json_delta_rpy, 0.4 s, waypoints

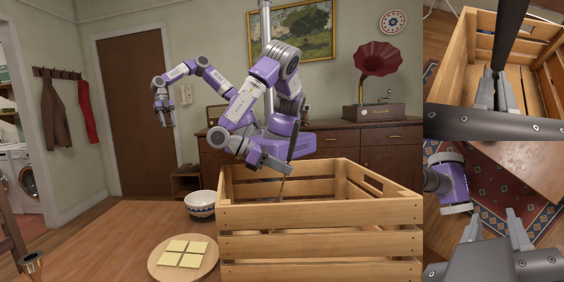R 440 -234 333, 0 37 -93, 100 0 0, 40. L 325 388 207, -65 59 -48, 66 75 2, 8. Camera 826 800 418, -51 -84 -17, -84 53 -9

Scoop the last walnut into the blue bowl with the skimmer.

{"right": {"position": {"x": 0.0, "y": -0.4, "z": 0.0}}, "left": {"position": {"x": 17.1, "y": -13.6, "z": -0.4}, "rotation": {"roll": -0.6, "pitch": -0.4, "yaw": 0.0}, "grip": 0.00}}
